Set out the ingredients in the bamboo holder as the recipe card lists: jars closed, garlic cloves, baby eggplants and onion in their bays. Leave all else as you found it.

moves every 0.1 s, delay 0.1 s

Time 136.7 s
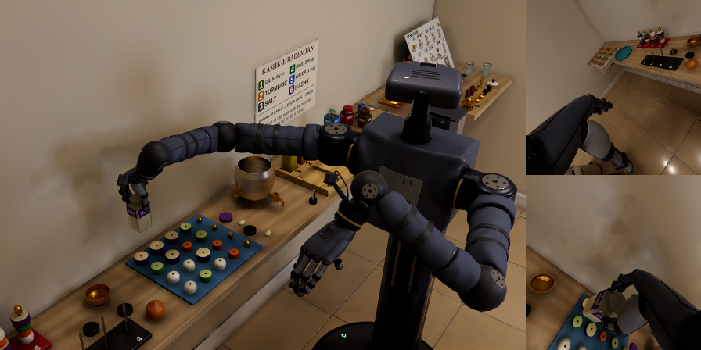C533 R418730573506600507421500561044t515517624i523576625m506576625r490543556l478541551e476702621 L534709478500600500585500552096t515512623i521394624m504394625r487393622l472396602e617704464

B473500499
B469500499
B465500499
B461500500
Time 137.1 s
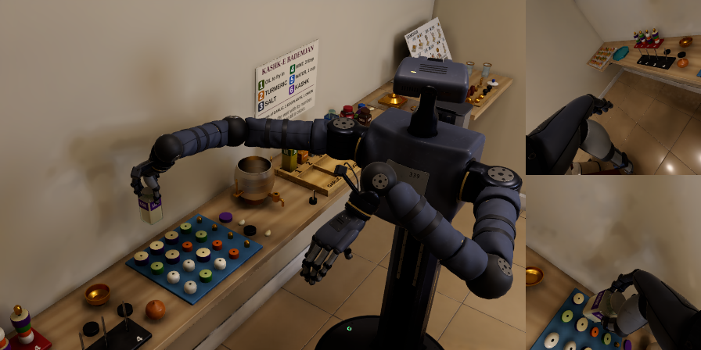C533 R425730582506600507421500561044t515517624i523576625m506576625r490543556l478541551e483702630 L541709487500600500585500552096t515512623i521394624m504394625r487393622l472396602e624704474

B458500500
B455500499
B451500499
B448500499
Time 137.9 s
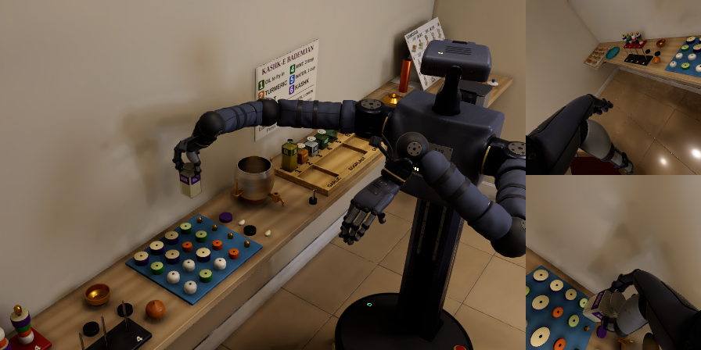C533 R451730617506600507421500562044t515517624i523576625m506576625r490543556l478541551e509702665 L566708522500600500586500552096t515512623i521394624m504394625r487393622l472396602e650704508

B435500499
B433500499
B432500499
B430500499
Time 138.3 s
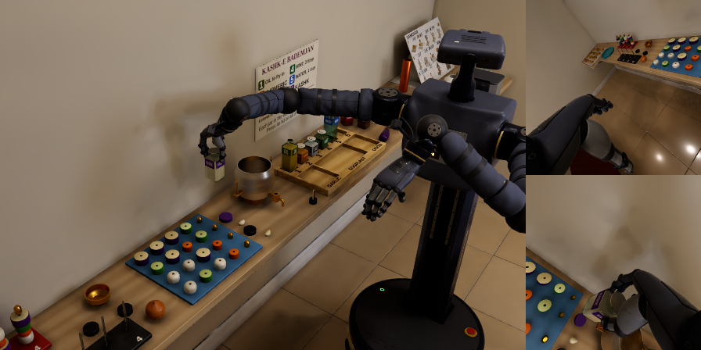C533 R468730641506600507421500562044t515517624i523576625m506576625r490543556l478541551e527702688 L584708545500600500586500551096t515512623i521394624m504394625r487393622l472396602e667704531

B429500499
B427500500
B427500500
B426500499
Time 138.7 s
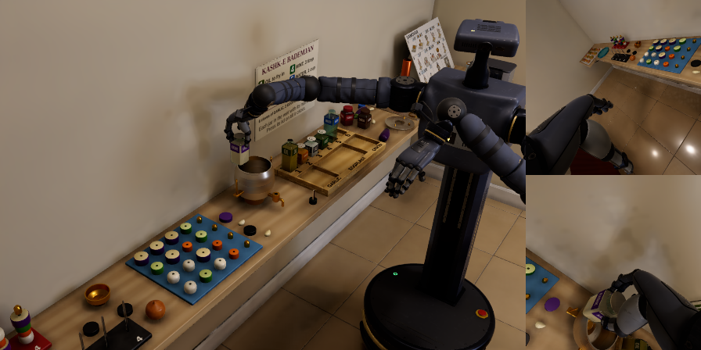C533 R487730666506600507422500562044t515517624i523576625m506576625r490543556l478541551e546702714 L603708570500600500586500551096t515512623i521394624m504394625r487393622l472396602e686704556

B426500499
B426500499
B427500499
B427500499
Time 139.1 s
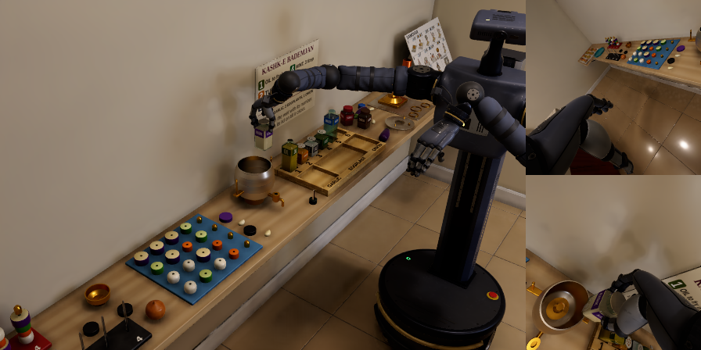C533 R508730693506600507422500562044t515517624i523576625m506576625r490543556l478541551e566702740 L623708597500600500586500551096t515512623i521394624m504394625r487393622l472396602e706704582

B427500499
B428500499
B430500499
B431500499
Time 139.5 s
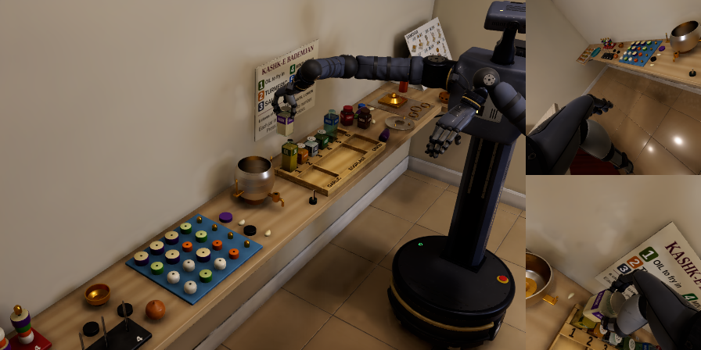C533 R527730719506600507422500562044t515517624i523576625m506576625r490543556l478541551e586702766 L642708623500600500586500551096t515512623i521394624m504394625r487393622l472396602e725704608

B433500499
B435500499
B437500499
B439500499
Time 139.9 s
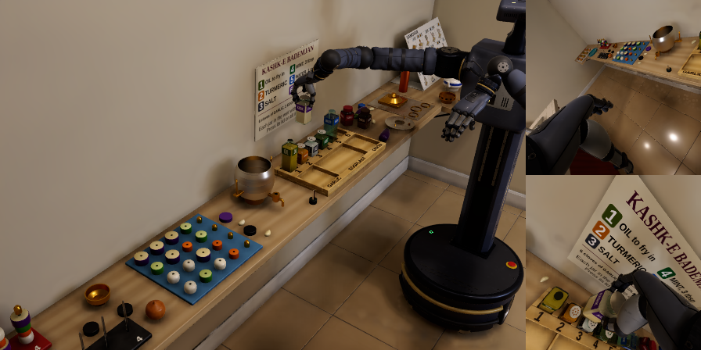C533 R546730743506600507422500563044t515517624i523576625m506576625r490543556l478541551e605702790 L660708647500600500586500551096t515512623i521394624m504394625r487393622l472396602e743704632

B442500499
B445500500
B447500500
B450500500
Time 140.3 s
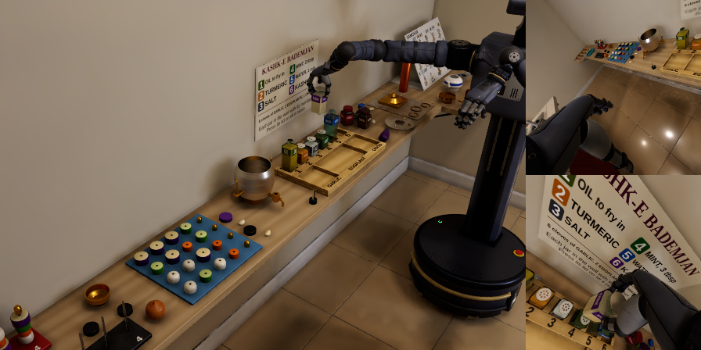C533 R562730765506600507422500563044t515517624i523576625m506576625r490543556l478541551e621702811 L676708667500600500586500550096t515512623i521394624m504394625r487393622l472396602e759704652

B454500499
B458500499
B461500499
B464500500
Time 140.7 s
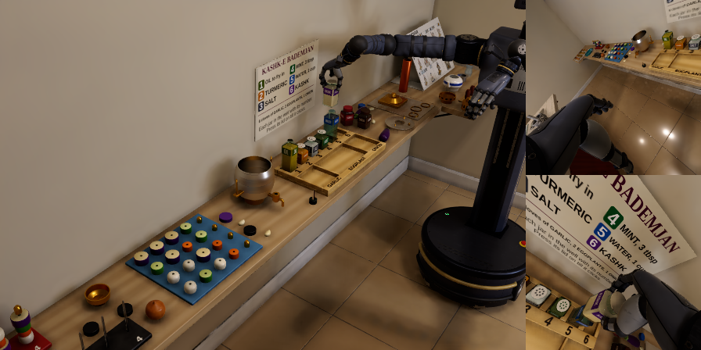C533 R575730781506600507422500563044t515517624i523576625m506576625r490543556l478541551e634702828 L689708684500600500586500550096t515512623i521394624m504394625r487393622l472396602e772704669

B468500500
B473500500
B477500499
B481500500
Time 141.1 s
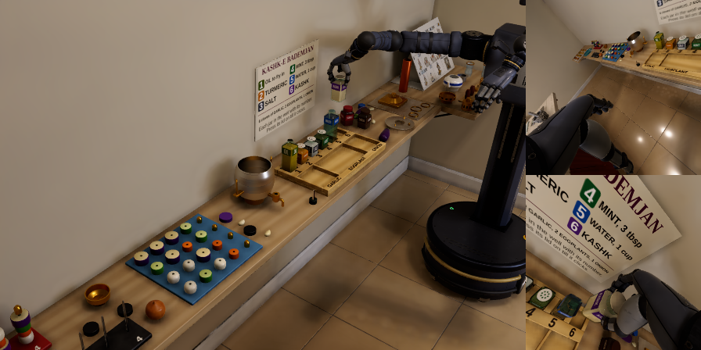C533 R584730793506600507422500563044t515517624i523576625m506576625r490543556l478541551e643702839 L698708696500600500586500550096t515512623i521394624m504394625r487393622l472396602e781704680

B485500500
B489500500
B493500500
hold
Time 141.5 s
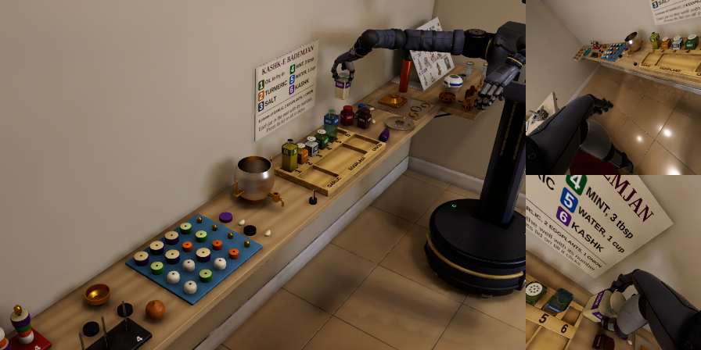C533 R588730799506600507422500563044t515517624i523576625m506576625r490543556l478541551e647702845 L702708701500600500587500550096t515512623i521394624m504394625r487393622l472396602e785704685

hold
hold
R501512499
R502525500
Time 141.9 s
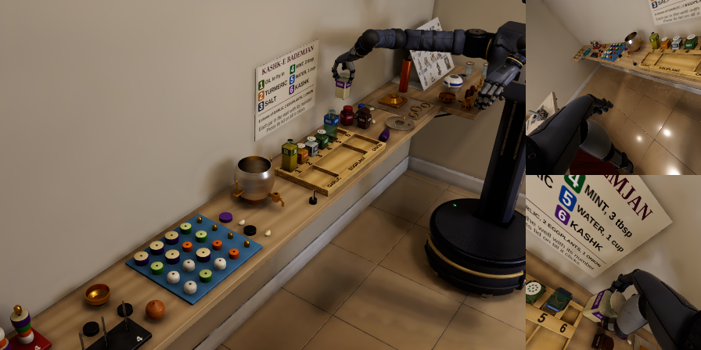C533 R588730799506600507422500563044t515517624i523576625m506576625r490543556l478541551e647702846 L702708701500600500587500550096t515512623i521394624m504394625r487393622l472396602e785704686

R501537501500499500500
R500544500
R501547499500499500500
R501546499
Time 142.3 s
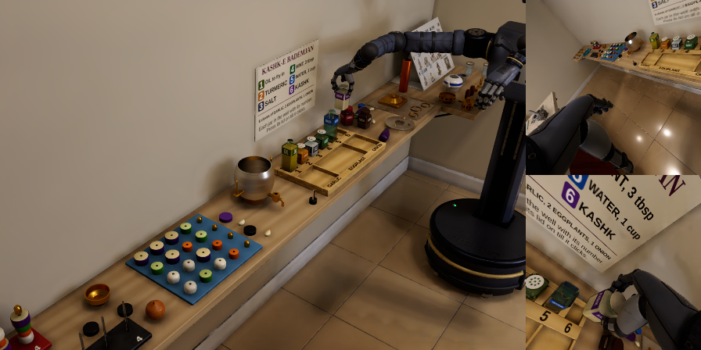C533 R588746799506600507422500562044t515517624i523576625m506576625r490543556l478541551e648707848 L702708701500600500586500550096t515512623i521394624m504394625r487393622l472396602e785704686

R501541499500499501500
R501534499
R501523500500499500500
R501513500
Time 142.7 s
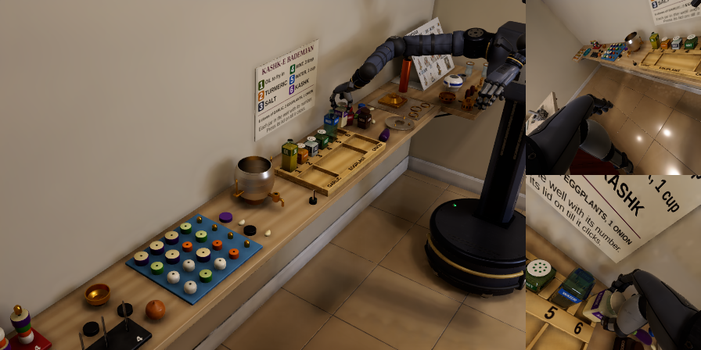C533 R589765798505600507421500561044t515517624i523576625m506576625r490543556l478541551e649713848 L702708701500600500586500550096t515512623i521394624m504394625r487393622l472396602e785704686

R501506500
R501502500
R501501500
hold
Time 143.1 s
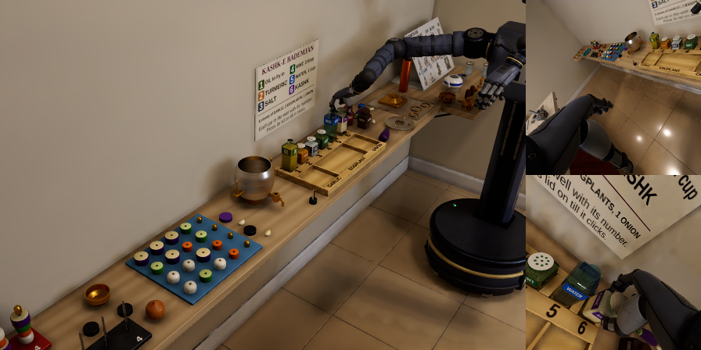C533 R589770798505600507421500561044t515517624i523576625m506576625r490543556l478541551e649714848 L702708701500600500586500550096t515512623i521394624m504394625r487393622l472396602e785704686

hold
R500499500
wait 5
R501498501
hold
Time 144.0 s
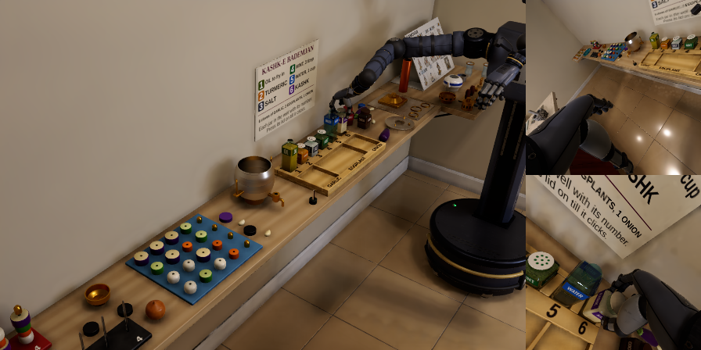C533 R589770798505600507421500561044t515517624i523576625m506576625r490543556l478541551e649714848 L702708701500600500586500550096t515512623i521394624m504394625r487393622l472396602e785704686

hold
hold
R500500501
R500502501501501500500
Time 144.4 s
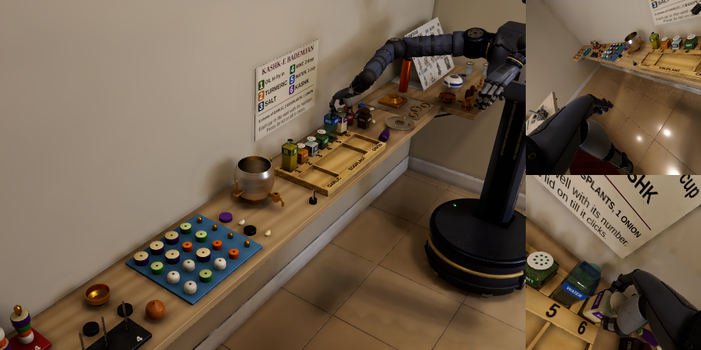C533 R589770798505600507421500561044t515517624i523576625m506576625r490543556l478541551e649714848 L702708701500600500586500550096t515512623i521394624m504394625r487393622l472396602e785704686

R500504501
R500504500
R500504500
R500504500
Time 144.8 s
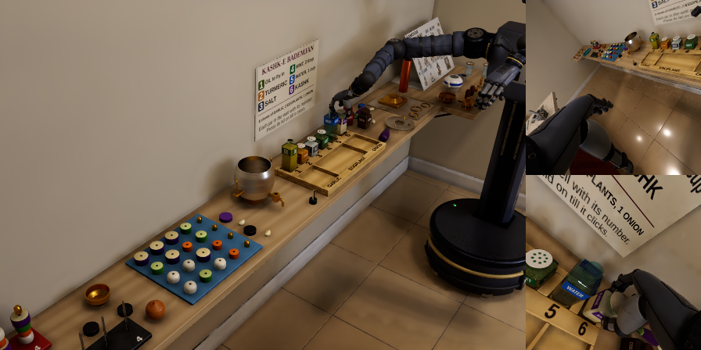C533 R589772799506600508421499561044t515517624i523576625m506576625r490543556l478541551e649715848 L702708701500600500586500550096t515512623i521394624m504394625r487393622l472396602e785704686

R501504500
R501504500
R501504500
R500504500
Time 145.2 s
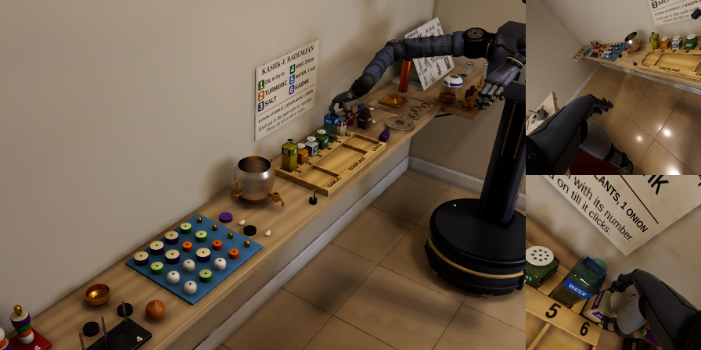C533 R589775799505600508421499561044t515517624i523576625m506576625r490543556l478541551e649716848 L702708701500600500586500550096t515512623i521394624m504394625r487393622l472396602e785704686

R500504500
R501504500
hold
hold
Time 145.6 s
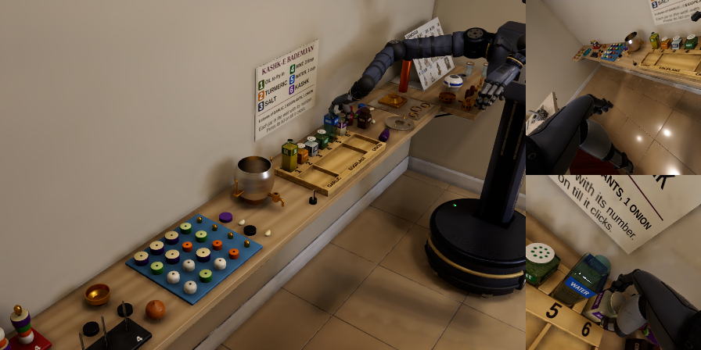C533 R589777799505600508421499561044t514517624i523576625m506576625r490543556l478541551e649716847 L702708701500600500586500550096t515512623i521394624m504394625r487393622l472396602e785704686

hold
R500501500t501528493i499485497m499485496
Rt500513498i500493499m500493499
Rt500499500i500501500m500501500
Rt500498500i500502500m500502500
Rt500498500i500503500m500503500
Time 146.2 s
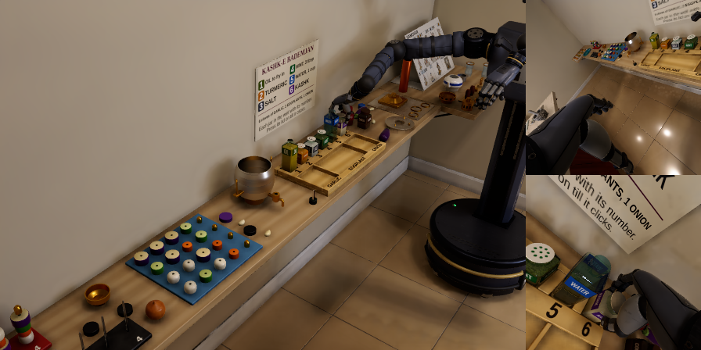C533 R589777799505600508421499561046t514516624i524577625m506577626r490543556l478541551e649716847 L703708701500600500586500550096t515512623i521394624m504394625r487393622l472396602e785704686

Rt500497500i500504500m500503500
Rt501491500i500508500m500508500r500499502l500499502
Rt501493500i500505500m500505500r500498506l500498505
Rt501497500r500498504l500499504
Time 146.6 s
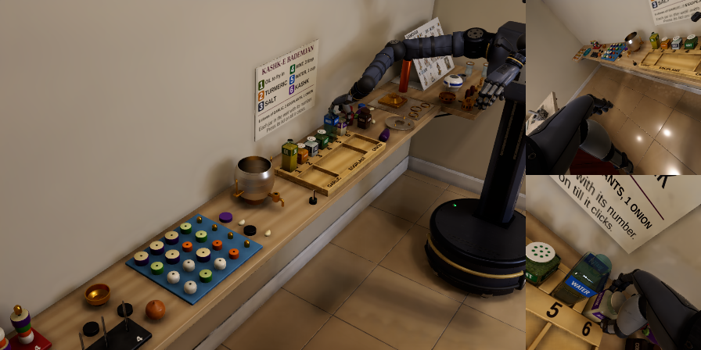C533 R589777799506600508421499561055t514512624i524582626m506582626r490543556l478541551e649717847 L702708701500600500586500550096t515512623i521394624m504394625r487393622l472396602e785704686

Rr500497504
Rr500498504l500500502
R500492500
R500483500t500502500i500499500m500498500r500501504l501499504
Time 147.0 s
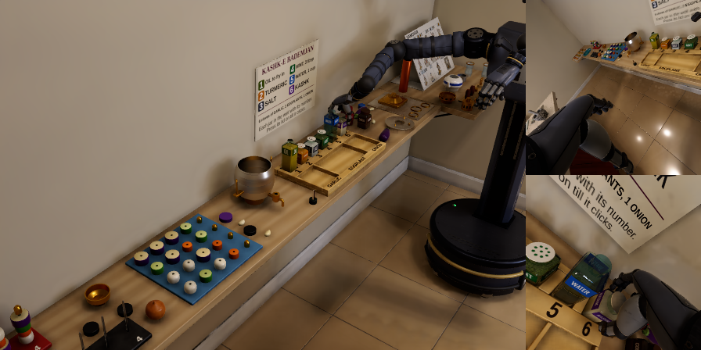C533 R589777799505600508421499561061t515508624i524585625m506585626r490539562l478540556e649717847 L702708701500600500586500550096t515512623i521394624m504394625r487393622l472396602e785704686

R501473501t500505500i500495500m500495500
R503466503500499500500m500495500
R508472510501496500500t500505500i500495500m500494500
R514486519501493500500t500504500i500496500
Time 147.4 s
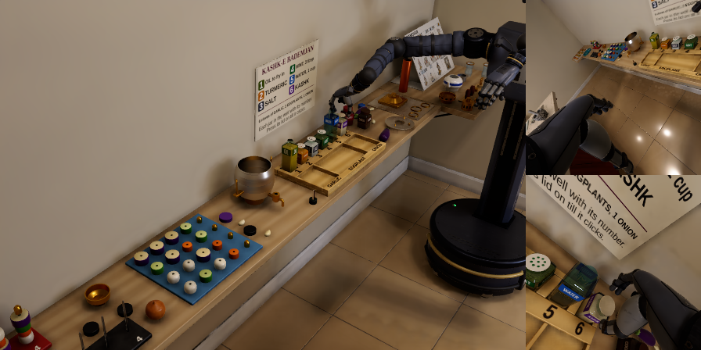C533 R589766799505600508421499561054t515512624i524581625m506581626r490540566l479539560e649713849 L702708701500600500586500550096t515512623i521394624m504394625r487393622l472396602e785704686

R520498530502491499500t500502500i500499500m500498499
R524505538502488499500t500510499i500494500m500495499r500500498l500500499
R525507542502487499500t499500500i500499500m500499500r499500500l500501500
R526507543503487499500t499500500m500501500r500500501l501500500
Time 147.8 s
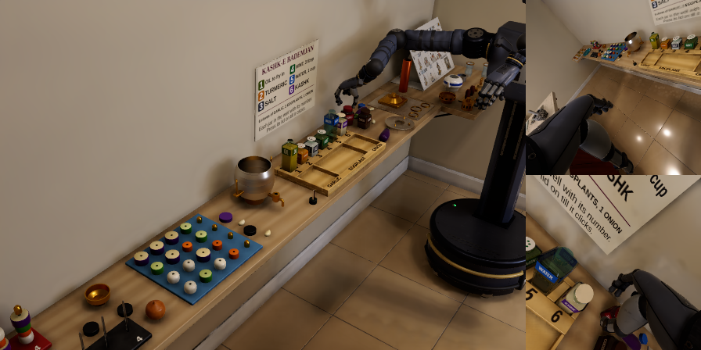C533 R597764812504599511413498549045t515517624i524577626m506576625r490540566l479539559e654708866 L702708701500600500587500550096t515512623i521394624m504394625r487393622l472396602e785704686

R525507543503486499500t500497500r500500501l500500501
R523508543502486498500
R522510543502487498500
R521513544503487499500e534476531
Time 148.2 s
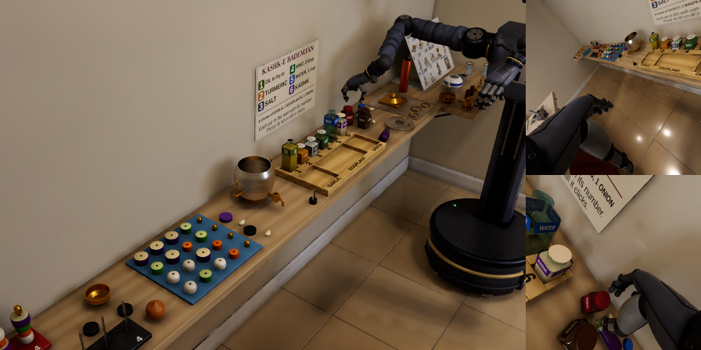C533 R608767831503599516404498529045t515517624i524577626m506577625r490540566l479539560e666698886 L702708701500600500587500550096t515512623i521394624m504394625r487393622l472396602e785704686

R519516543502488499500e533478526
R518519542502488499500e530479520
R517521542502488499500e527480515
R516522542502488499500e524483512
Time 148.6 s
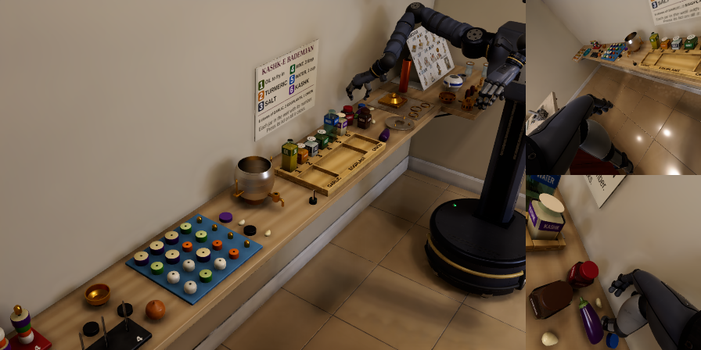C533 R616774851500598520401498510045t515517624i524577626m506577625r490540566l478539560e680688897 L703708701500600500586500550096t515512623i521394624m504394625r487393622l472396602e785704686

R514520540502489499500
R512518537502490500500
R510514529502492500500
R507510520501495499500
